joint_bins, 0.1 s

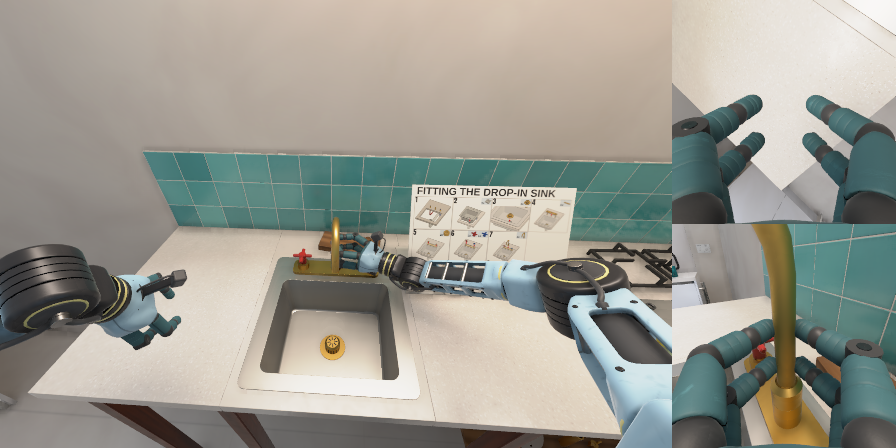R joints 74 42 -113 73 -120 -38 -67, 641 -114 986, 64 77 -1, 77 -64 -2, 10, tips 19 -13 129, 19 14 130, -19 15 131, -19 -12 131. L joints 96 74 -92 134 -111 79 -101, 451 252 1056, 46 2 -89, -84 -30 -44, 34, tips 18 25 131, 19 -25 131, -19 -25 131, -19 25 131. Torso joints 746. Base. Head -11 38. Camera 133 -15 1460, 78 -15 -61, -18 -98 0

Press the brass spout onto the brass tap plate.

129 129 128 129 128 129 128 0 128 128 128 128 128 128 128 128 128 128 128 128 128 128 128 128 128 128 128 77 128 128 128 128 128 128 128 128 128 128 128 128 128 128 128 128 128 128
